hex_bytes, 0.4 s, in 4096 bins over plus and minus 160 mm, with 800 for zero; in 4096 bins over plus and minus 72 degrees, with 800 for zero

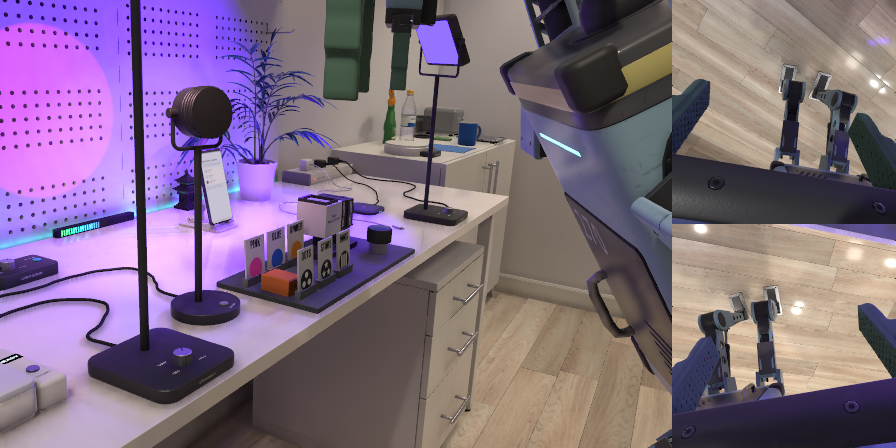R 90 22 919, 0 100 0, 10 0 100, 110. L 10 11 446, 0 100 0, 10 0 99, 110. Base. Camera 380, 1 25 97, 100 -5 0

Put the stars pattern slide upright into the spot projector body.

8BE82F8DE7FF7F1716000800800800800800800000800800800
